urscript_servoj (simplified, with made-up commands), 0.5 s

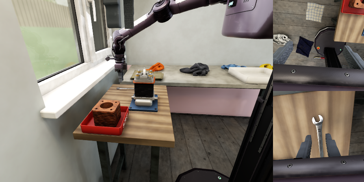R joints 80 26 -129 33 -55 29 -70, 611 -391 70, 0 0 -100, -1 -100 0, 30. L joints 144 45 -129 115 -78 33 151, 434 226 399, 0 0 -100, 0 -100 0, 110. Torso joints 837. Base. Camera 369 512 383, 14 -91 -40, -99 -14 -2
right: servoj([1.4021, 0.4554, -2.2530, 0.5738, -0.9609, 0.5113, -1.2212])
right: rq_move(185)
left: servoj([2.5078, 0.7837, -2.2454, 2.0024, -1.3626, 0.5776, 2.6288])
left: rq_move(0)
set_torso([0.837])
set_base([0.000, 0.000, 0.0000])

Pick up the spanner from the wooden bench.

right: servoj([1.3357, 0.5713, -2.1233, 0.7329, -0.9328, 0.3350, -1.2280])
left: servoj([2.5050, 0.7839, -2.2472, 2.0012, -1.3605, 0.5751, 2.6280])
set_torso([0.838])
set_base([0.000, 0.000, -0.0004])
